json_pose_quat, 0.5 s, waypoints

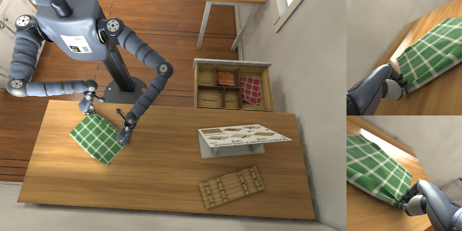R 414 -7 176, 7 -5 -100, 80 -60 9, 0, tips 15 38 125, 20 52 126, 4 51 125, -13 47 122, -28 49 109. L 584 233 176, 7 -5 -100, -80 59 -9, 0, tips 14 -39 125, 22 -51 126, 4 -51 126, -12 -47 122, -28 -49 109. Base. Camera 746 539 1202, -30 0 -95, -3 100 1
{"right": {"position": [0.414, -0.007, 0.176], "rotation": [0.038, 0.893, 0.448, 0.020], "gripper": 0.000, "thumb": [0.015, 0.038, 0.125], "index": [0.020, 0.052, 0.126], "middle": [0.004, 0.051, 0.125], "ring": [-0.013, 0.047, 0.122], "little": [-0.028, 0.049, 0.109]}, "left": {"position": [0.584, 0.233, 0.176], "rotation": [0.022, -0.449, 0.892, -0.040], "gripper": 0.000, "thumb": [0.014, -0.039, 0.125], "index": [0.022, -0.051, 0.126], "middle": [0.004, -0.051, 0.126], "ring": [-0.012, -0.047, 0.122], "little": [-0.028, -0.049, 0.109]}, "base": [0.000, 0.000, 0.000]}

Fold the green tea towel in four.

{"right": {"position": [0.412, -0.006, 0.169], "rotation": [0.037, 0.893, 0.448, 0.020], "thumb": [0.017, 0.056, 0.118], "index": [0.020, 0.041, 0.122], "middle": [0.004, 0.046, 0.123]}, "left": {"position": [0.582, 0.235, 0.169], "rotation": [0.021, -0.449, 0.892, -0.038], "thumb": [0.016, -0.058, 0.118], "index": [0.020, -0.040, 0.122], "middle": [0.004, -0.046, 0.123], "ring": [-0.012, -0.048, 0.122]}}
